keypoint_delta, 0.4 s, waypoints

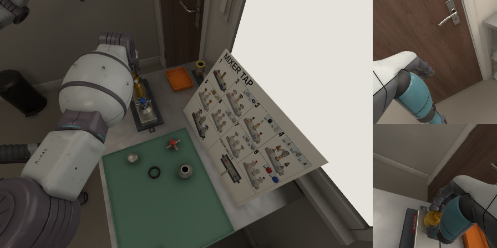R -215 539 565, 1 100 1, -6 0 100, 31, tips 21 32 153, 34 83 155, 9 83 155. L -435 413 995, 0 100 0, -91 0 -41, 119, tips 22 14 152, 30 -130 154, 6 -130 154. Base. Camera 618, 2 85 52, 100 -2 0

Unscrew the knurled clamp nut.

R500500501521500524477500476t503522494i499490498m500490497 L499500500501499501501499501 B500500500
